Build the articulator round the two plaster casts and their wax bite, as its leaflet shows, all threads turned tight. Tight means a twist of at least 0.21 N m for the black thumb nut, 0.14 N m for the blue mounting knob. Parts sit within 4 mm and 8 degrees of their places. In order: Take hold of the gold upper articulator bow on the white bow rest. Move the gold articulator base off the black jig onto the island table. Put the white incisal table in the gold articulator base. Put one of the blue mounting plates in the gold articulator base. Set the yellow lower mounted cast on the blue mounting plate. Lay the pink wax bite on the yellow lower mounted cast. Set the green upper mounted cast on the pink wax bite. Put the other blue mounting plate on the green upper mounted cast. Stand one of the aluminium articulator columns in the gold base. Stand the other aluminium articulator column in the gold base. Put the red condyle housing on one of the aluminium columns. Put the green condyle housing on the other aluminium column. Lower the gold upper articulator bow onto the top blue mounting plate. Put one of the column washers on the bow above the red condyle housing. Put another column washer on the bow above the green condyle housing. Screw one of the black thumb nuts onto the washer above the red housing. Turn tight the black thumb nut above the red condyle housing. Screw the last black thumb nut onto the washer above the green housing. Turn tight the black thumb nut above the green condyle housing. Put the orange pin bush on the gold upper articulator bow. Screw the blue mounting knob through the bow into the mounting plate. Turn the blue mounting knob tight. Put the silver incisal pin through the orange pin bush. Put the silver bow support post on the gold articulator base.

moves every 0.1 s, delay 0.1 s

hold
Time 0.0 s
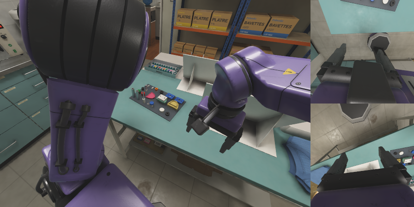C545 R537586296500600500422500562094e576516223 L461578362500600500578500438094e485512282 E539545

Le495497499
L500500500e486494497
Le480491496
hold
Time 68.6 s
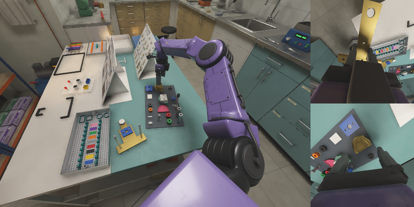C549 R507630413500600500532500595087e546552341 L363575266500600500532500595034e438515230 E460549

R500519500
R500530500500499500500
R500534500
R500533500
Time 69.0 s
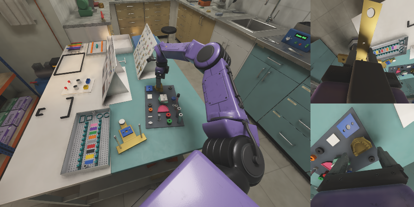C549 R507638413500600500532500595087e545556343 L363575266500600500532500595034e438515230 E460549

R501528499
R500520500
R500514500
R500507500
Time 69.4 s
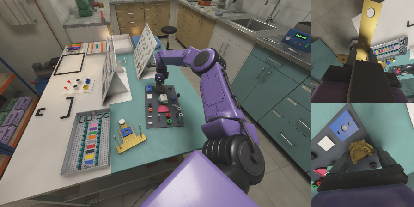C549 R507646413500600500532500595087e544560344 L363575266500600500532500595034e438515230 E460549

hold
hold
hold
R500500500500500500482
hold
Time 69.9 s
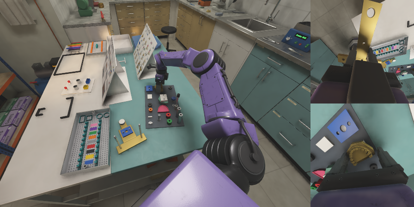C549 R507647413500600500532500595086e544561344 L363575266500600500532500595034e438515230 E460549

hold
hold
R500500500500500500493
R500500500500500500504
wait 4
R500491500e498492498
R500481498500501500500e501486497
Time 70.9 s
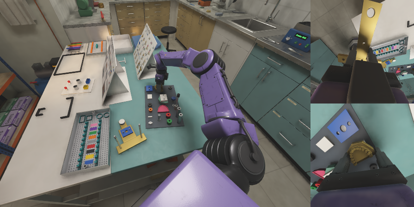C549 R507647413500600500532500595074e544561344 L363575266500600500532500595034e438515230 E460549

R496465491500505500500
R491455480500510500500
R482458463500515500500
R475468448500519500500
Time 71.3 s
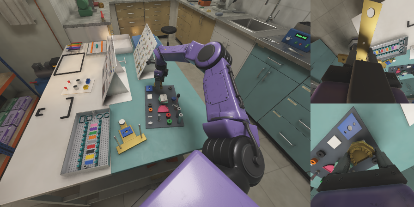C549 R505634407500600500540500592074e548550341 L363576266500600500532500595034e438515230 E460549

R469480437499521500500
R467487433499523500500e507467482
R466491431499524500500
R467492431499526500500
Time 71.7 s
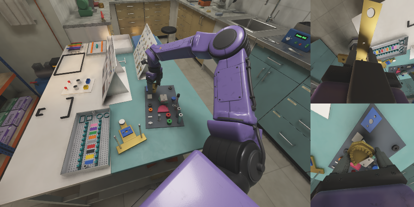C549 R494629386500600501562500578074e551539335 L363575266500600500532500595034e438515230 E460549

R466492431499526500500 L501499500
R466492431499527500500
R466493431499526500500e483477483
R465493431499526500500 L500499499
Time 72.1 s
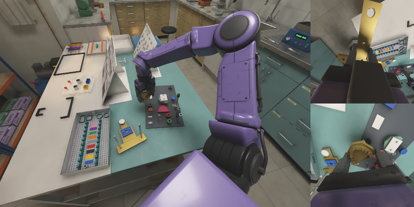C549 R483626363500600500583500555074e548531329 L363575267500600500532500595034e438515230 E460549

R466492431499525500500
R465492430500524500500
R466492431500522500500
R468494434500520500500e471483480
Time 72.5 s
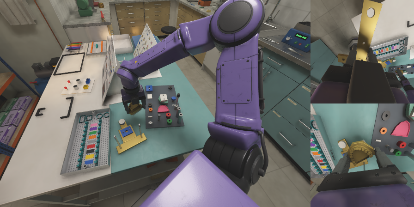C549 R471624340500600501595499530074e540523323 L363575266500600500532500595034e438515230 E460549

R473499444499516501500e472488484
R479506457499512501500
R487511473499508501500
R493512487
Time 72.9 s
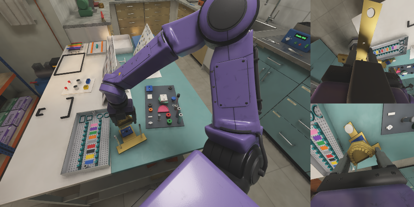C549 R464625324500600500599500514074e532520318 L363576266500600500532500595034e439515230 E460549

R498508495
hold
hold
hold
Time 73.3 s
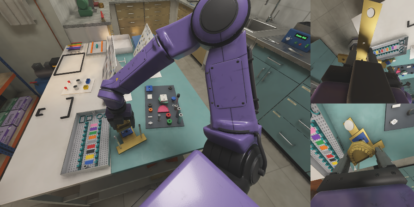C549 R463627322500600500599500512074e530521318 L363576266500600500532500595034e438515230 E460549

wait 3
R501500500
hold
hold
R500510503
R500520505
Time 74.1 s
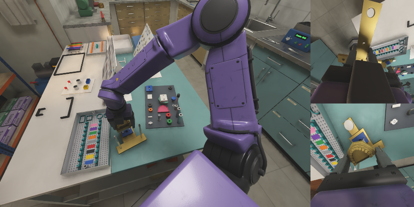C549 R463627322500600500599500513074e530521319 L363576266500600500532500595034e438515230 E460549

R500530507
R500533507
R500528505
R500521502
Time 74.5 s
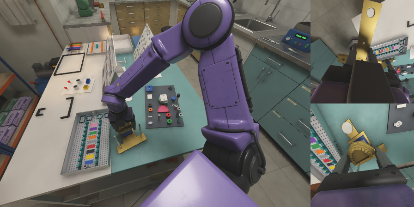C549 R463637325500600500599500513074e525526322 L363576266500600500532500595034e438515230 E460549

R501514500
R501511500
R501508500
hold
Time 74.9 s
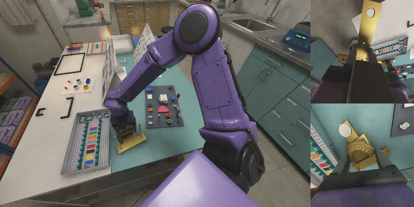C549 R463643325499600500599501513074e522528323 L363576266500600500532500595034e438515230 E460549

hold
hold
R501501500500500500510
R501501500500500500509 L501499501
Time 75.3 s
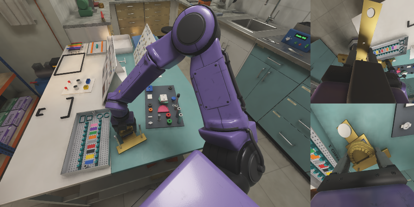C549 R463643325500600500599500513076e522528323 L363576266500600500532500595034e438515230 E460549

hold
L500499500
R500493500
R500481500e509491494
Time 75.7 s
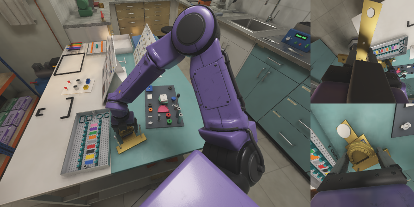C549 R463643325500600500599500513083e522528323 L363576266500600500532500595034e438515230 E460549

R507471506500499500500e521486493
R521467516500498500500
R537473528500497500500
R549484537500496500500
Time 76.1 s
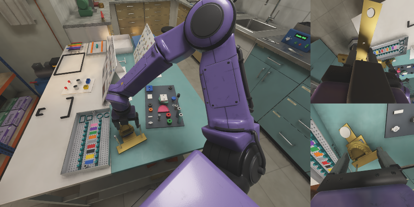C549 R469633330499600500599501514083e533523322 L363576266501600500532500595034e438515230 E460549

R556495542500495500500
R559500545500495499500e549504504
R559501545500494499500e547506502
R559501545500494499500e544507500
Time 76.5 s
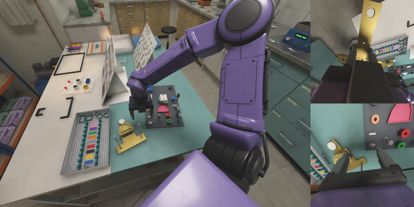C549 R487632344499600500598501520083e550524323 L363575266500600500532500595034e438515230 E460549

R558502544500495499500e542509499
R557503544500495499500e537510498
R549508537
R534515526501497499500
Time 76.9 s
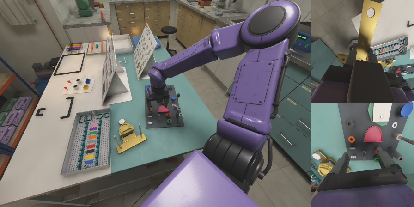C549 R506632359499600499596501526083e564528323 L363575266500600500532500595034e438515230 E460549

R519517514
R508513506
hold
R501501500
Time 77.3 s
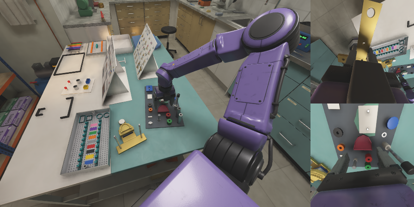C549 R510637363500600500596500527083e565530325 L363575266500600500532500595034e438515230 E460549

hold
hold
hold
hold
R500510500
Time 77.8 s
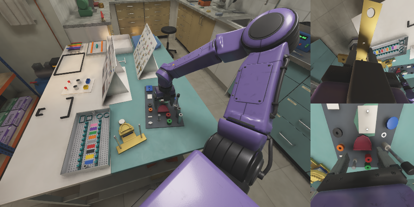C549 R510637363500600500596500527083e565530325 L363575266500600500532500595034e438515230 E460549

R501521499500499500500
R501530499
R501530499
R500524499
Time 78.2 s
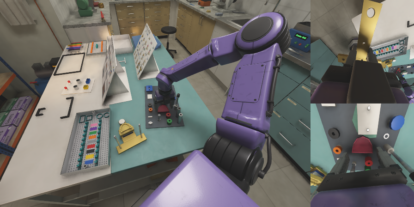C549 R511645362500600500596500528083e563534329 L363575266500600500532500595034e438515230 E460549

R500517499500500500500
hold
hold
hold
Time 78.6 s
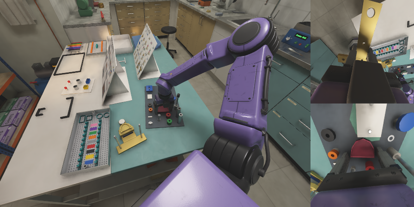C549 R511649362500600500596500528083e562536331 L363575266500600500532500595034e438515230 E460549

R500500500500500500483
hold
hold
hold
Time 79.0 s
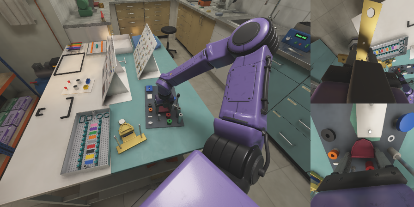C549 R511650362500600500596500528069e562536331 L363575266500600500532500595034e438515230 E460549

hold
R501500500500500500496
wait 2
R500491500
R499480499
R493466494500498500500
R486457488500496500500e503479482
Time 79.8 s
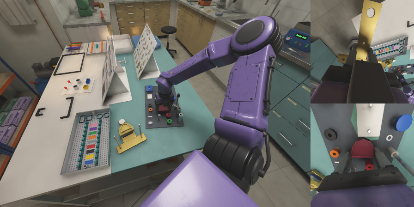C549 R510644362500600500596500528069e563533328 L363575266500600500532500595034e438515230 E460549

R470461476500492500500e492479485
R457470465500489500500e480482491
R447480457500485500500e471486496
R444484455499483500500
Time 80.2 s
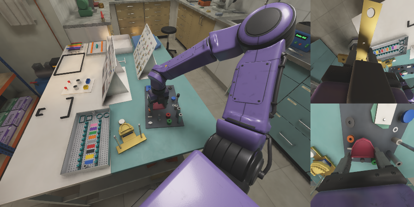C549 R498633352500600500592499539069e558527324 L363575266500600500532500595034e438515230 E460549

R443485455499482500500
R443485454499482501500
R444484454500483501500
R446485456499484501500e461494495
